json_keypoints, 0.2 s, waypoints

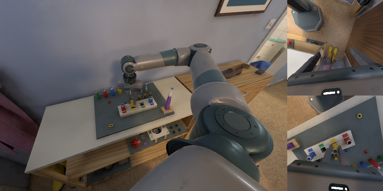R 499 -332 84, 0 0 -100, 83 56 0, 24. L 471 480 257, 0 0 -100, 0 100 0, 128. Base. Head -44 44. Camera 113 -57 598, 51 -50 -70, -70 -72 0
{"right": {"points": [499.1, -332.5, 204.1, 480.7, -344.6, 84.1, 517.2, -319.6, 84.1]}, "left": {"points": [470.7, 479.7, 376.6, 470.5, 553.6, 256.6, 470.6, 405.6, 256.7]}, "base": [0.0, 0.0, 0.000], "head": [-0.770, 0.769]}

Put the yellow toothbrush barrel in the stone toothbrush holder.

{"right": {"points": [498.6, -332.6, 195.2, 490.5, -338.0, 75.2, 507.0, -326.6, 75.2]}, "left": {"points": [470.7, 479.1, 376.9, 470.5, 553.0, 256.8, 470.7, 405.0, 256.9]}, "base": [-0.2, 0.3, -0.001], "head": [-0.766, 0.768]}
